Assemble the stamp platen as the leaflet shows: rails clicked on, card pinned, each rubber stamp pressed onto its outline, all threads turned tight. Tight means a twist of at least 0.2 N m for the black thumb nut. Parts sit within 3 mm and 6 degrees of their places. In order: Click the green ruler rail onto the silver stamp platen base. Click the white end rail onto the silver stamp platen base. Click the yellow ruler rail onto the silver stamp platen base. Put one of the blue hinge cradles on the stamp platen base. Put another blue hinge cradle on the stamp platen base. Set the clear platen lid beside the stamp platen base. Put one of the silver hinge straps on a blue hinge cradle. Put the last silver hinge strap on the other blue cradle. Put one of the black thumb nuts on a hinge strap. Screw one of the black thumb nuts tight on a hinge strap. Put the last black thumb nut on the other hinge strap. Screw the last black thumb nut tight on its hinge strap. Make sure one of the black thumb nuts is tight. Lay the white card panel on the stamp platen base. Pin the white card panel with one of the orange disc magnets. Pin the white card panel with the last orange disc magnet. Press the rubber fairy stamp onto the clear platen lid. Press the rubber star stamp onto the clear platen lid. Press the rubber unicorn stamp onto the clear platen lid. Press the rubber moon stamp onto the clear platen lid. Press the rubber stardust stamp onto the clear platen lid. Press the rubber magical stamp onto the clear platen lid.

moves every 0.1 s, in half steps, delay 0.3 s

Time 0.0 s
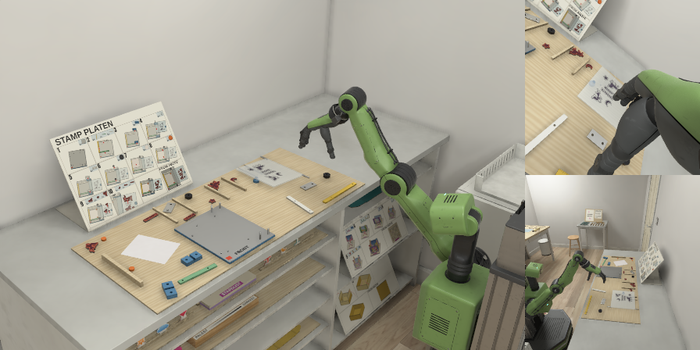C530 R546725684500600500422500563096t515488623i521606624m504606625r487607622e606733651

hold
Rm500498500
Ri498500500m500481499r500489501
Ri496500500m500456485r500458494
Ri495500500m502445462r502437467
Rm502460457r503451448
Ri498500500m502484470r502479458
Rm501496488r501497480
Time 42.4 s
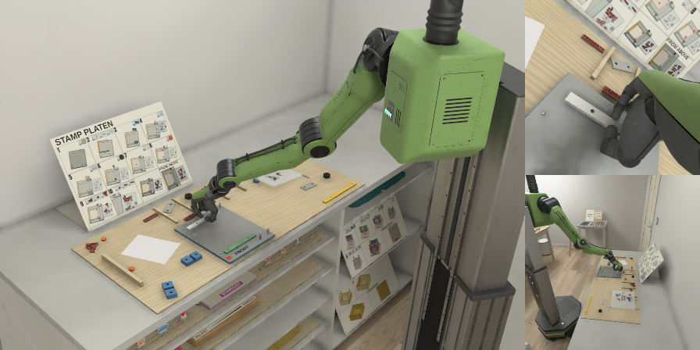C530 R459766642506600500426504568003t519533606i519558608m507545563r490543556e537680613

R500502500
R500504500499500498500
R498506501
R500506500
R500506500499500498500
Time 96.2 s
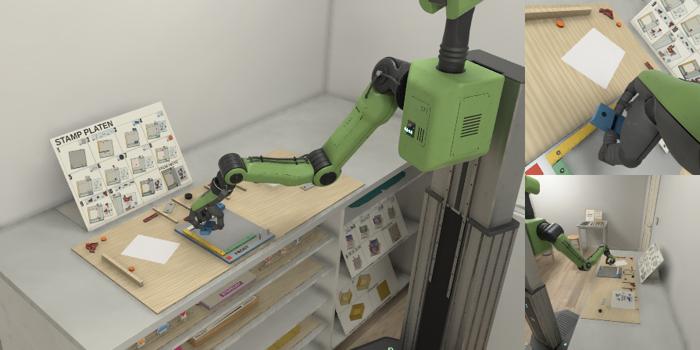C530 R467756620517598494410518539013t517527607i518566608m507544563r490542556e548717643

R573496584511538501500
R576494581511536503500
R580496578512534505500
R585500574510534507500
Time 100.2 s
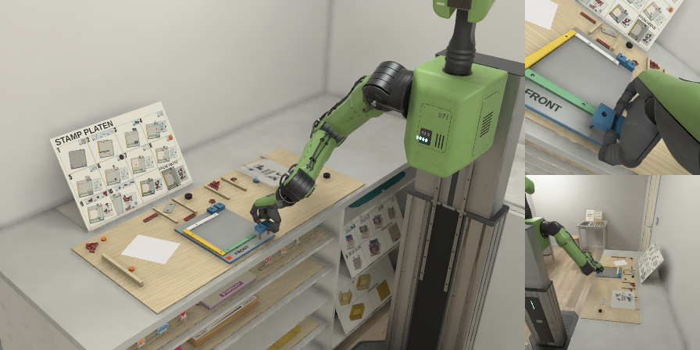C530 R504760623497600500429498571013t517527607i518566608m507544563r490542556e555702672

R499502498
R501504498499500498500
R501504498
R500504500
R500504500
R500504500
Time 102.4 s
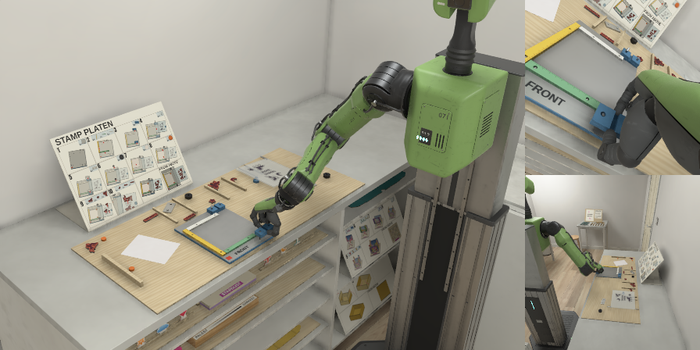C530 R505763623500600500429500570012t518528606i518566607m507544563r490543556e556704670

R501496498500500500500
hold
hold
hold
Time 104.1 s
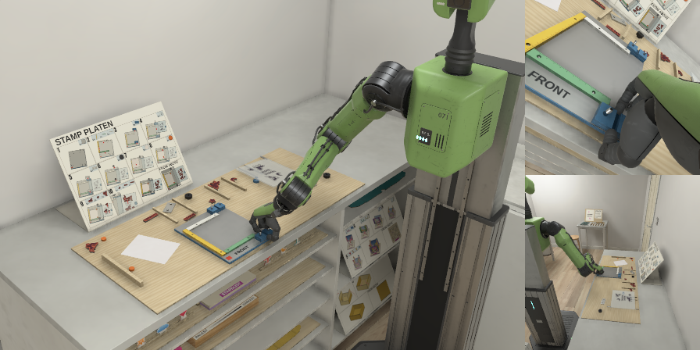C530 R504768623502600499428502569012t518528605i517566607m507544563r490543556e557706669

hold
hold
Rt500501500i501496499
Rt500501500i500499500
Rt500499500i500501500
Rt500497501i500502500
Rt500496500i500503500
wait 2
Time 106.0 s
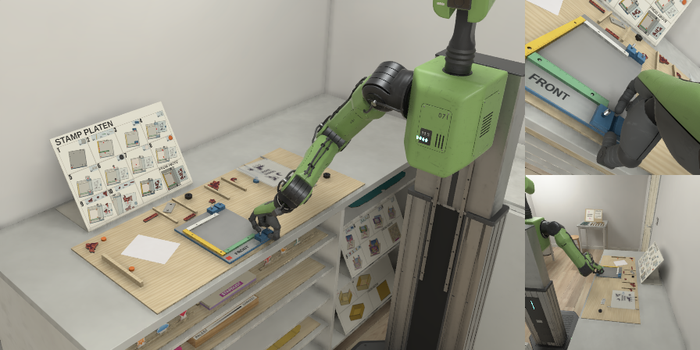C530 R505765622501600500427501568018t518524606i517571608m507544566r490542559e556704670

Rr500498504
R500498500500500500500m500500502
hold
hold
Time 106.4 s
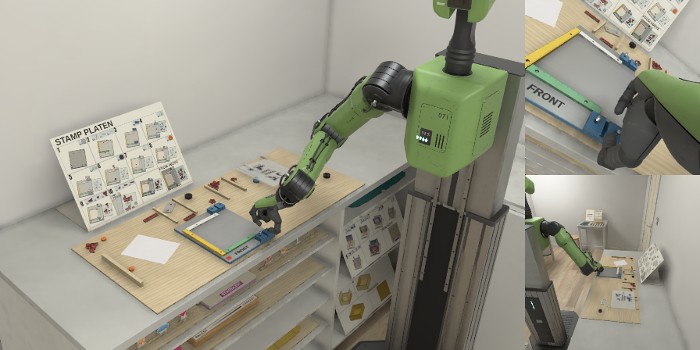C530 R505760623499600501427498569018t517523606i517570608m507543573r490541565e555703671

R502468499503500503500
R501442498506498507500
R501458498504498505500
R500486500
hold
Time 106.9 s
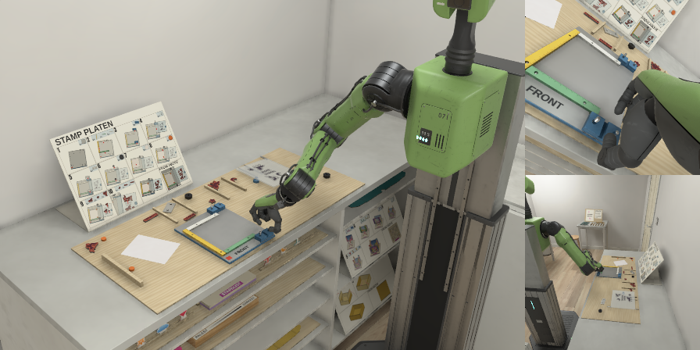C530 R505756622497600503427496569018t517523606i517570608m507543574r490540566e552701672

R500500500
hold
R500500500500500500500t500498504i500504506m499500505
Rt501489513i501515515m499505523
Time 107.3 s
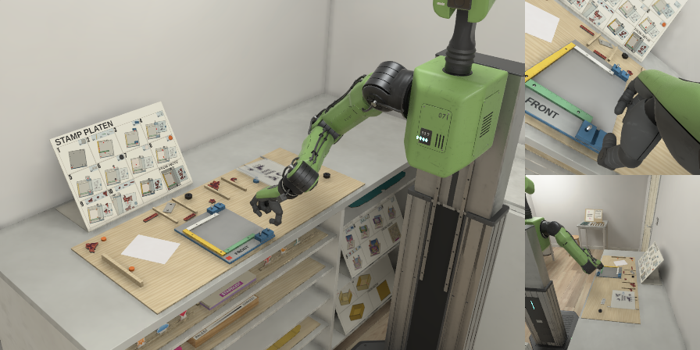C530 R505752622495600504427494568018t517523606i517570608m507543574r490540566e552700673

Rt502476517i503527516m498522542
Rt498470511i504526509m498554543
Rt498477503i506518501m500552526
Rt498488499m503538507
Rm502517499
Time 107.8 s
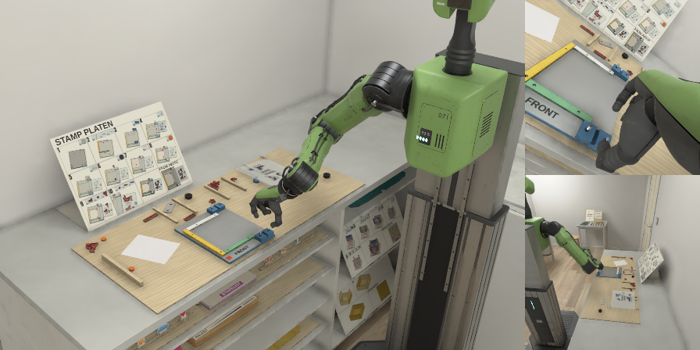C530 R505752622495600504427494568054t518505623i518593625m504556610r490540566e552700673

hold
Rt499500500m500503500
hold
B500500497
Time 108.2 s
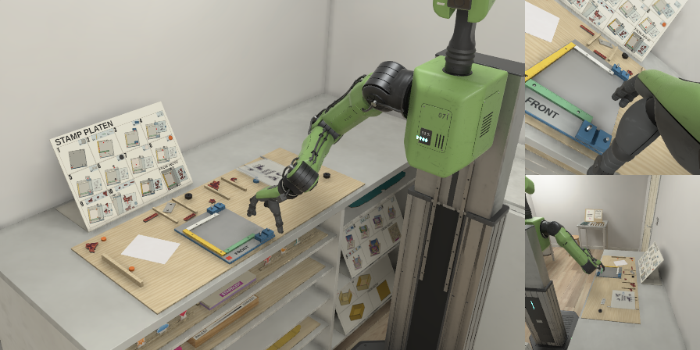C530 R505752622495600504427494568096t516488623i523605624m506605625r490540566e552700673

B500500491
B500500483
B500500474
B500500466
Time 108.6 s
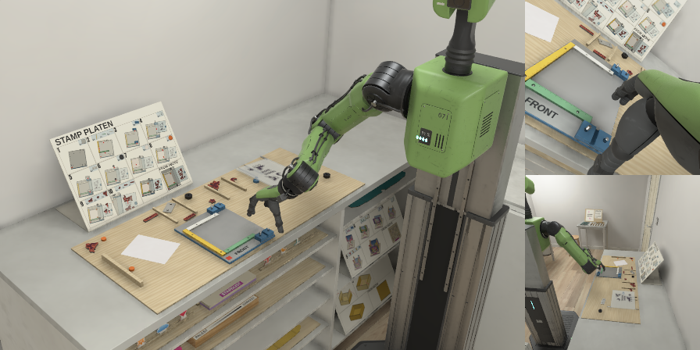C530 R505752624495600504428494569096t515488623i523605624m506607625r490540566e552700673

R502500501 B500500459
B500500452
B500500446
B500500440
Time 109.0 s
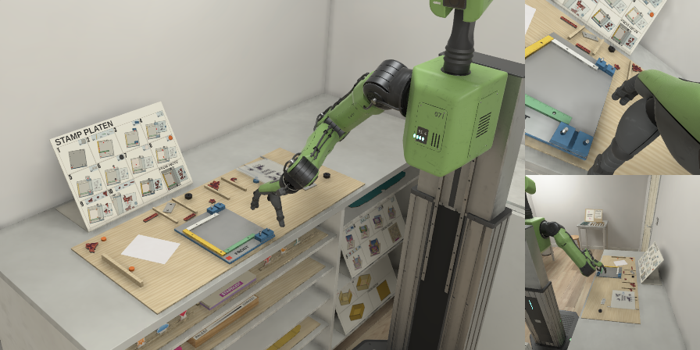C530 R508752635495600504435494575096t515488623i523605624m506607625r490540566e560700680

B500500434
B500500430
B500500426
B500500422
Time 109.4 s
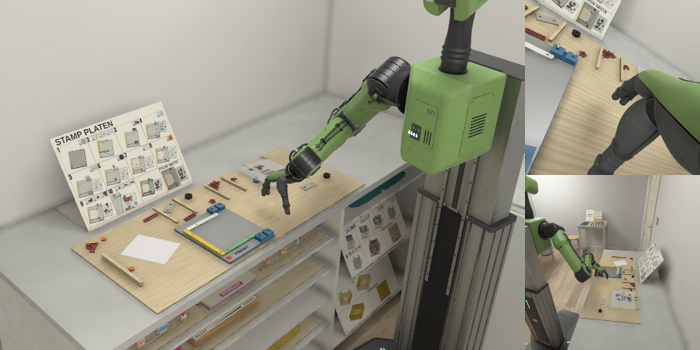C530 R517752658496600505451494587096t515488623i523605624m506607625r490540566e575700690

B500500419
B500500418
B500500417
B500500417
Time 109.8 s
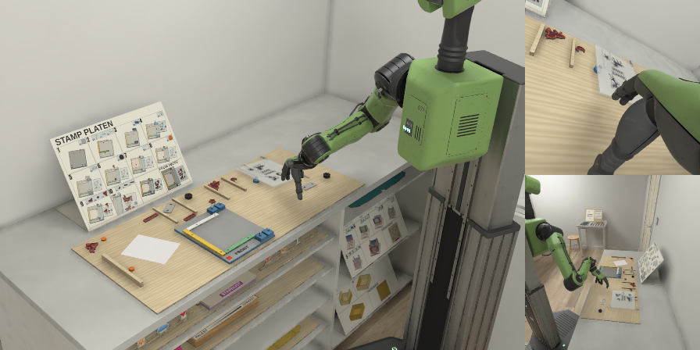C530 R532752679498600506470494595096t515488623i523605624m506607625r490540566e597700699

B500500418
B500500419
B500500421
B500500425
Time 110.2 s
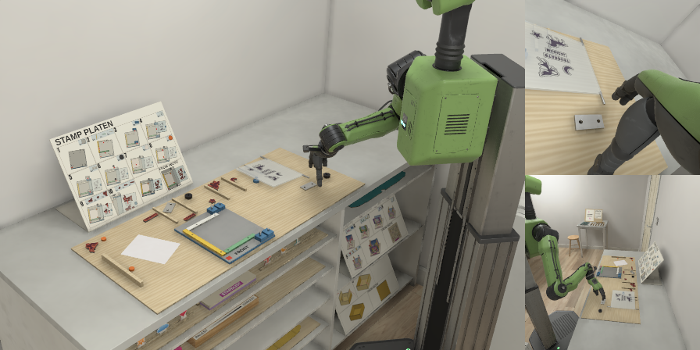C530 R554752699499600506495494600096t515488623i523605624m506607625r490540566e623700702

B500500429
B500500433
B500500439
B500500445
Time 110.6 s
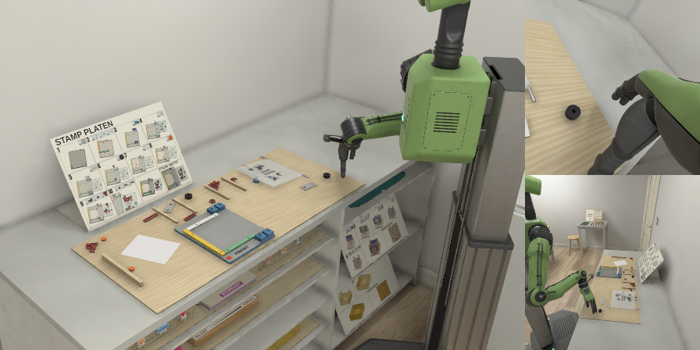C530 R579752712500600506518494598096t515488623i523605624m506607625r490540566e646700700

B500500452
B500500458
B500500465
B500500473
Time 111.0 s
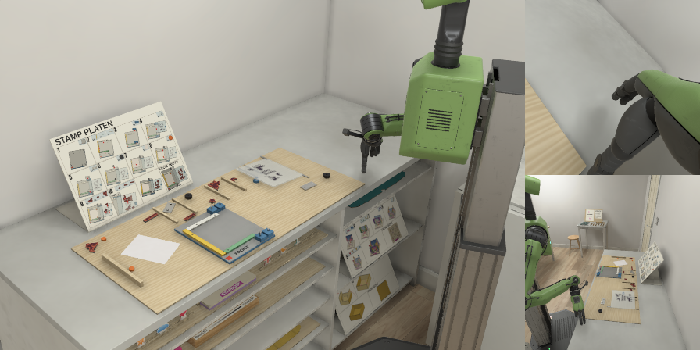C530 R598752718501600506534494594096t515488623i523605624m506607625r490540566e663700694

B500500481
R498498501 B500500489
hold
hold
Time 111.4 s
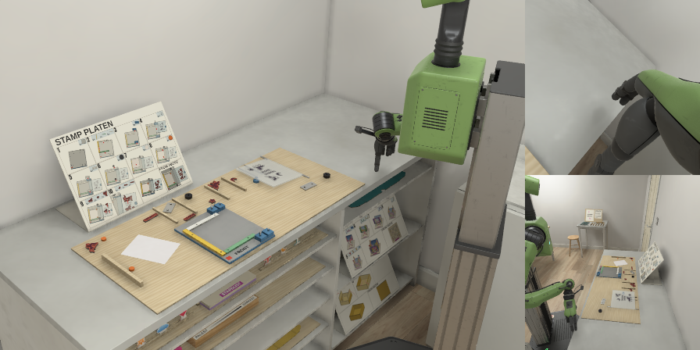C530 R609752720502600506542494590096t515488623i523605624m506607625r490540566e671700691

hold
R486494502497490497500t500506501i500489501m500493500 B500500500
R472486506495480491500t500511501i500484501m500488500
R461478509494470485500t500512501i500486501m500488500
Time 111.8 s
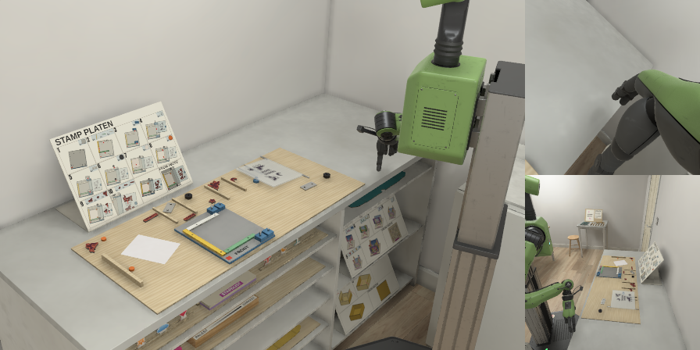C530 R609752720502600506543494590096t515488623i523605624m506607625r490540566e671700690

R453472511493464481500t500512500i500487500m500488500
R449468512492460479500t500512500i500488500m500488500
R447468511490456478500t500512500i500489500m500488500
R444474509487456477500t500512500i500495500m500488500
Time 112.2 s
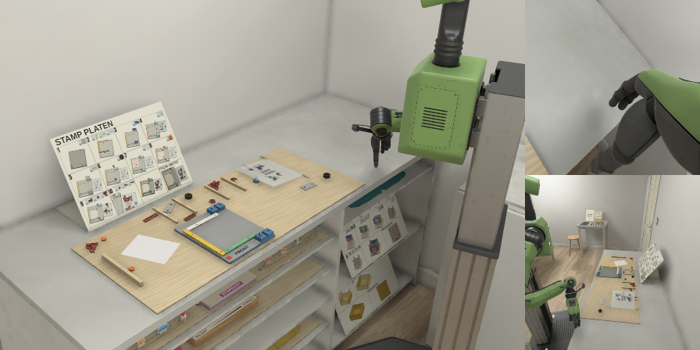C530 R601747722513599502519495598069t515504624i523585625m506590625r490540566e665703692

R444482509487456475500t500510500i500495500m500493500
R444490507483456476500t501510499i500493499m500495499r500500499
R441496504481456476500t500500499i500498500m500497500r500501500
R437500499480458479500t500506499i500496499m500495499
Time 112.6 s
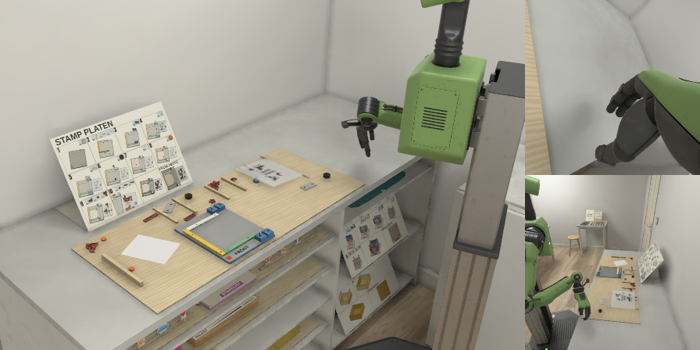C530 R591742724528596500490503599046t515516624i523577625m506578625r490540566e652710693

R434504495478456481500t501522495i499490498m500488497r500501498
R431504490479456485500t500505500i500498500m500498500r500499500
R428504487478456487500t500492501i501505501m501504501r500499501
R425502485478454487500t499486503
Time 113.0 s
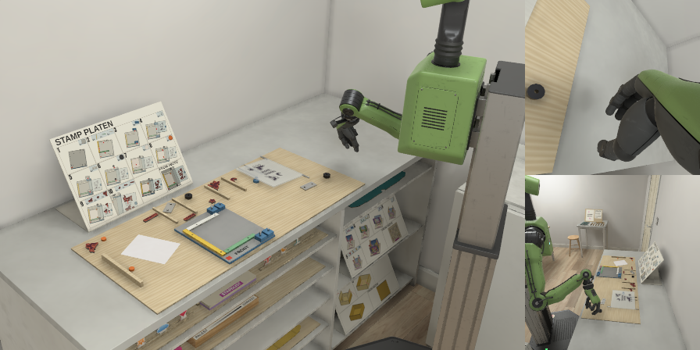C530 R578742724544590497461522589028t515527623i523569624m506571624r490541565e635716690

R423502486480454489500m500503501
R423502484481452491500
R423502484481452491500
R421502485483452490500
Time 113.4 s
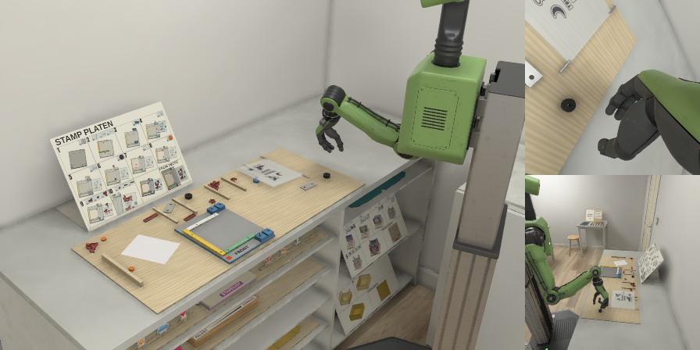C530 R562742722553585500437540567039t515520624i524574625m507574625r490540566e616718686

R421504485483452492500
R420506483483452492500
R420506481483452492500
R419508479486450494500
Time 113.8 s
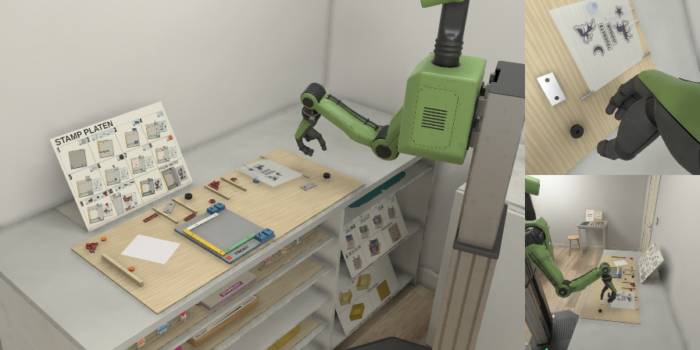C530 R546743719558581509422552535040t515519625i524574625m506575625r490540566e598716682

R423512476486450496500
R426514473486452496500
R427514470486450494500
R428514466486450494500
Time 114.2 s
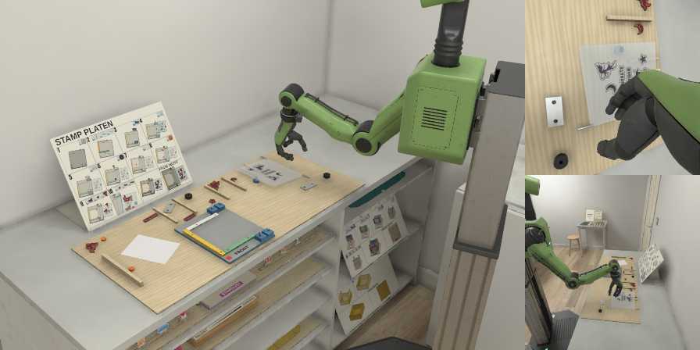C530 R529745716557579521419559498040t515519625i524574625m506575625r490540566e582710679

R433512460488450495500
R439510459489452497500
R447506459491456498500
R458504462493464498500
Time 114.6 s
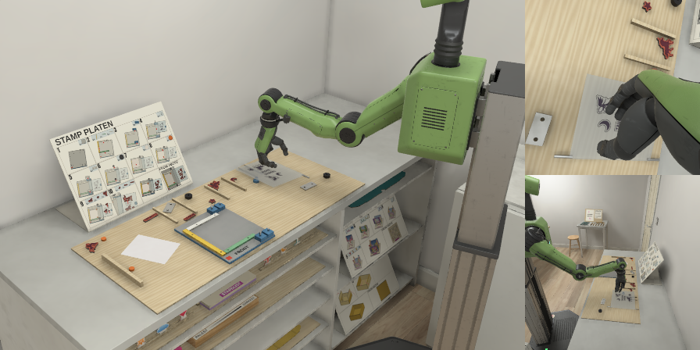C530 R513748709551579533430561463040t515519625i524574625m506575625r490540566e569700675

R469502469494472500500
R483500484498484501500
hold
R501500498500500500500
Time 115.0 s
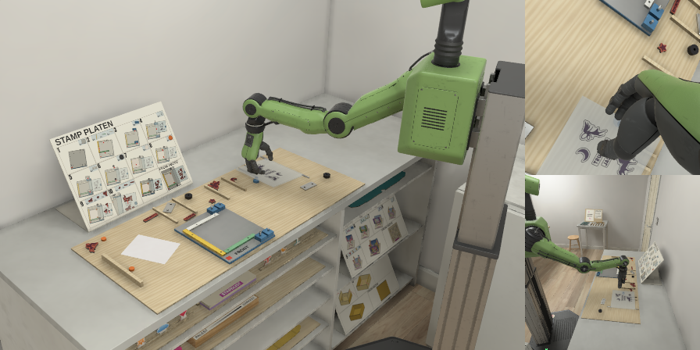C530 R504749702543581541445559441040t515519625i524574625m506575625r490540566e560692672

hold
hold
hold
R500518500
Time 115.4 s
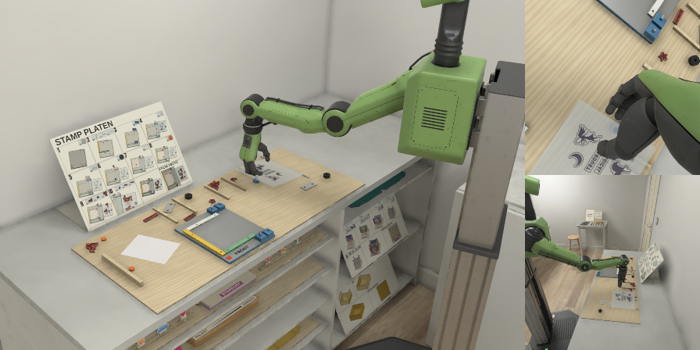C530 R503749702541581542446559440040t515519625i524574625m506575625r490540566e560692672

R500536500501500502500
R500542500
R500540500501502504500
R499530498
R499522498
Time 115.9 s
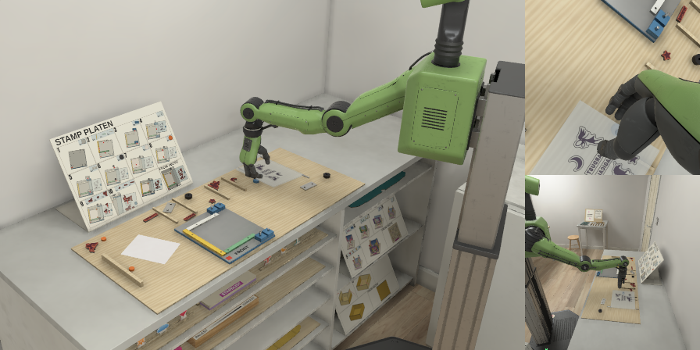C530 R503754702541581542446559440040t515519625i524574625m506575625r490540566e560692672

R498516499
R500514500
R508508508500500500500
R515502517501498498500
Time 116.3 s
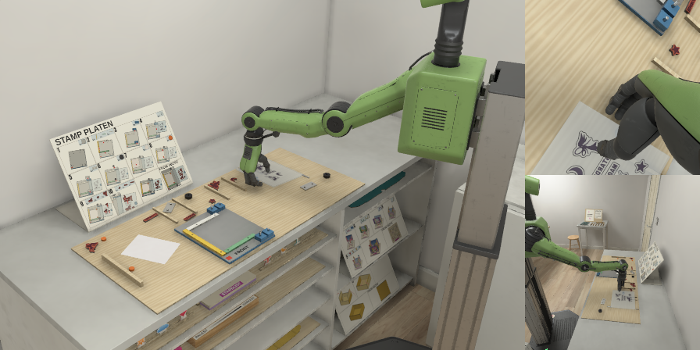C530 R503760701540581542444558441040t515519625i524574625m506575625r490540566e559691672

R518500520
R517498518502500499500
R511492511
R506486507
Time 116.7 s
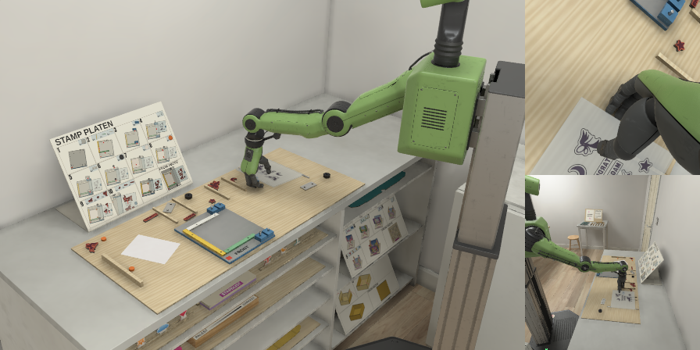C530 R505761704541581543445559441040t515519625i524574625m506575625r490540566e561693673

R504476505i499499500
R504466505499500498500
R506460507
R509456510502500499500
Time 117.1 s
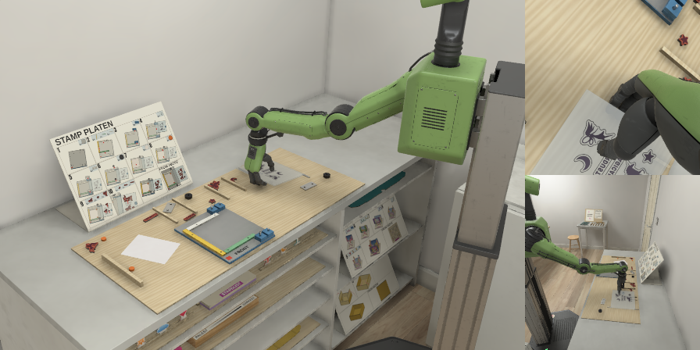C530 R507759706541580544445560442040t515519625i524575625m506575625r490540566e563696673

R514456513
R514454515501500498500
R516454519501500498500
R519456522503500497500i500499500
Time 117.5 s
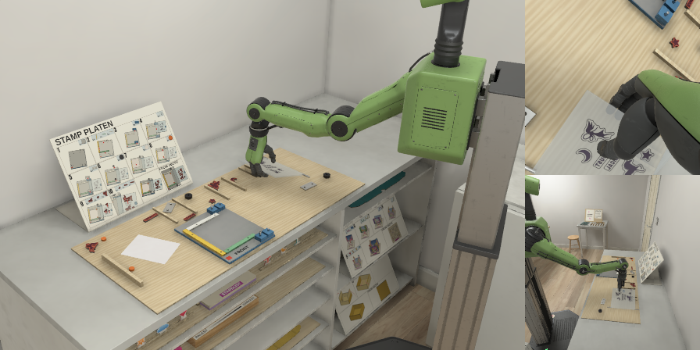C530 R509751708541580544446561442040t515519625i523575625m506575626r490540566e565697674

R520464521
R517472518501500498500i500498500
R514480515501500498500m500499499
R510484512m500499500
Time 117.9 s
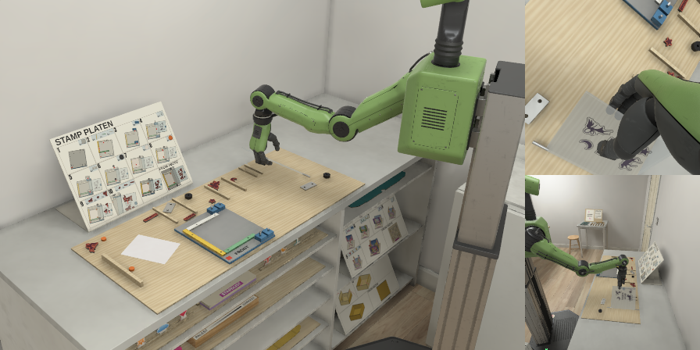C530 R512741712542578546447562443040t515519625i523575625m506575626r490540566e567698676

R506492507i501499500
hold
hold
hold
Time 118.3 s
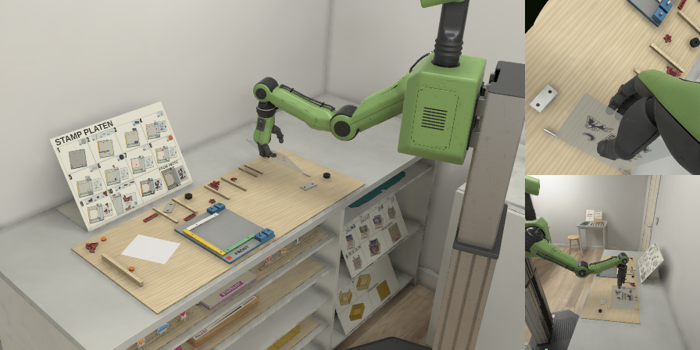C530 R515737714543577547447564444040t515519625i524574625m506574625r490540566e567698678

Rt500506500i499499500m500494500
hold
Rt500505500m500499500
Rt500505500
Rt500505500
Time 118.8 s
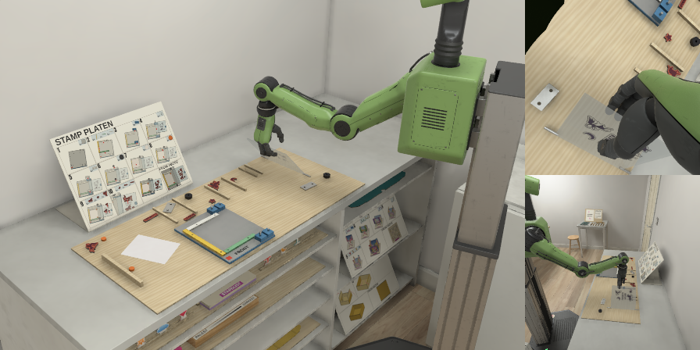C530 R515737714543577547447564444033t515523625i524573625m506571626r490540566e567698678

Rt500505500
Rt500505500
Rt500504500
Rt500504500
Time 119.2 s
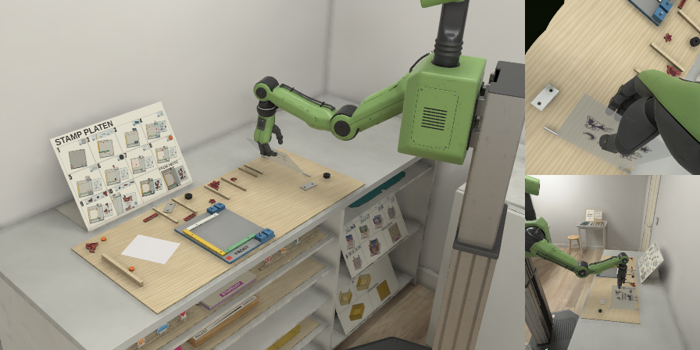C530 R515737714543577547447564444028t515529625i523573625m506573626r490540566e567698678

Rt500504500
Rt500504500
Rt500504500
Rt500504500
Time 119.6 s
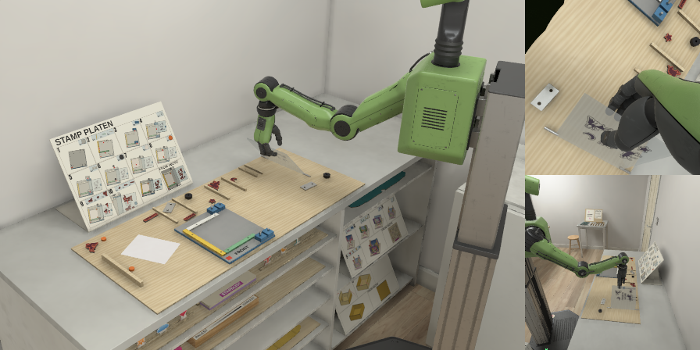C530 R515737714543577547447564444023t515534625i523573625m506573626r490540566e567698678

Rt500504500
Rt500505500
Rt500501499i500499500m500498499
Rt501511495i500493499m500493498r500501499
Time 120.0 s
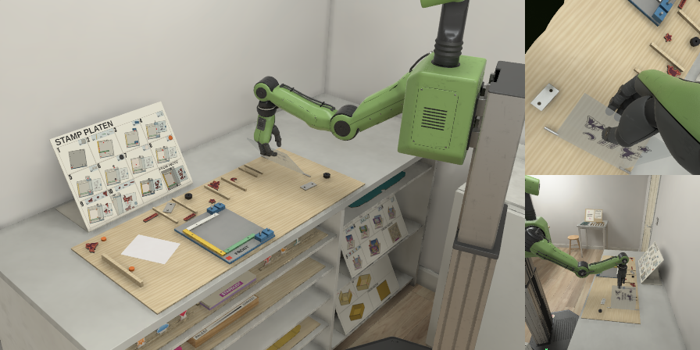C530 R515737714543577547447564444019t515539625i523573625m506573626r490540566e567698678

Rt503525487i499485497m500485495r500500497
Rt506537476i498478493m499479491r500500497
Rt505531477i498481492m499481491r500500497
R500498500t505531478i497480492m499480491r500500497
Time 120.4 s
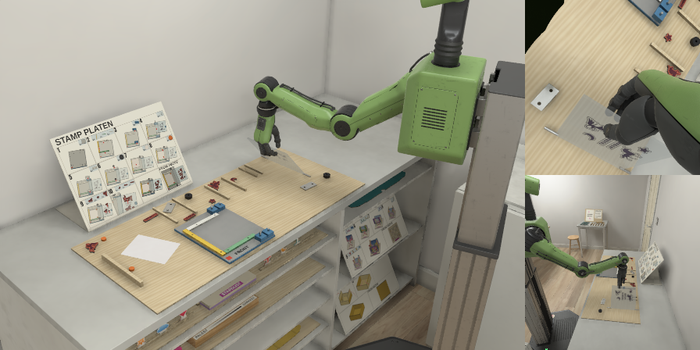C530 R515737714543577547447564444001t516550620i523567625m506567624r490540565e567698678

Rr500500497
Rr500500497
R501498502500500500500r500501497
hold
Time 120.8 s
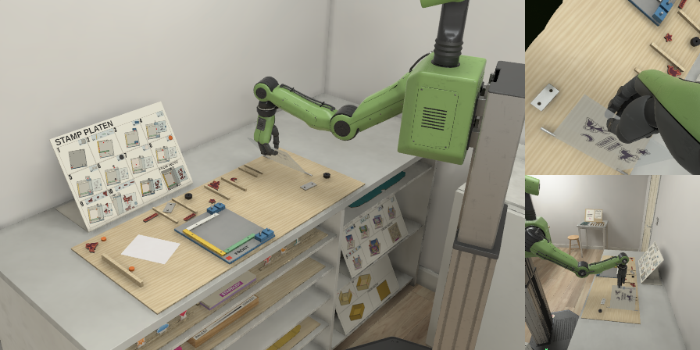C530 R515737714543577547448564443000t516552620i522566624m506566624r490540561e567698678

hold
Rr500501498
hold
R503496503
hold
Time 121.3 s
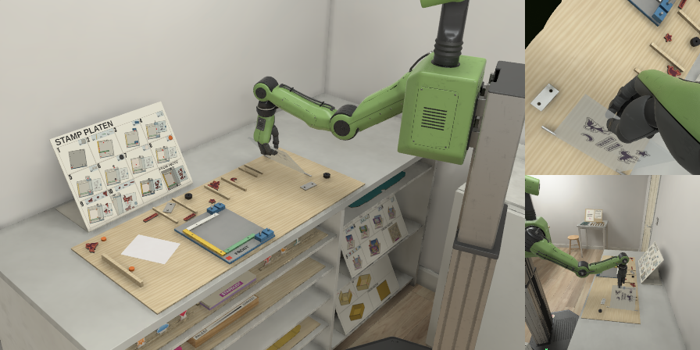C530 R515737714543577547448564443000t516552620i522566624m506566624r490541557e567697678

hold
hold
R502496501
R502484501e501486502
